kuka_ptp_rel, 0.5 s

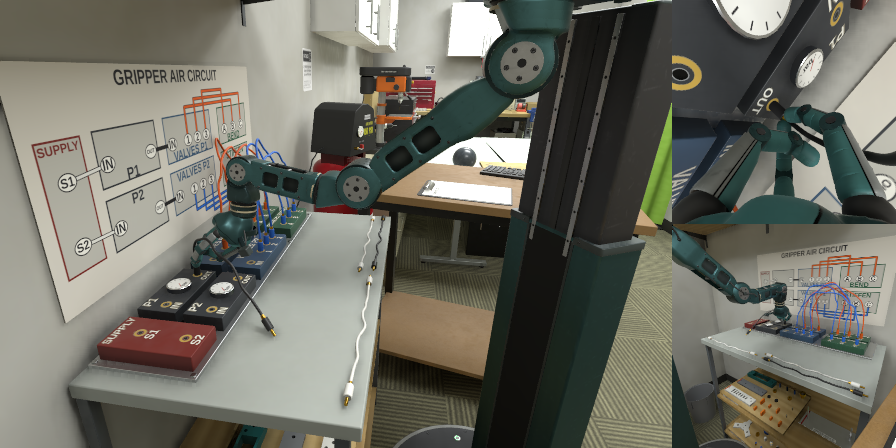R joints 35 43 56 7 -95 -21, 627 -308 932, 72 -10 -69, 66 -21 72, 17, tips 0 29 107, 8 5 150, -10 6 150. Torso joints 726. Base. Camera 588 579 1350, -29 -89 -36, -95 31 0

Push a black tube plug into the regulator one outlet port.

PTP_REL {A1 -0.03, A2 0.10, A3 -0.40, A4 -0.02, A5 0.34, A6 -0.02}
GRIP(31.8)
SET_thumb({thumb_x 0.0, thumb_y -0.1, thumb_z -1.5})
SET_index({index_x 20.4, index_y 11.6, index_z 6.5})
SET_middle({middle_x -20.1, middle_y 11.0, middle_z 7.4})
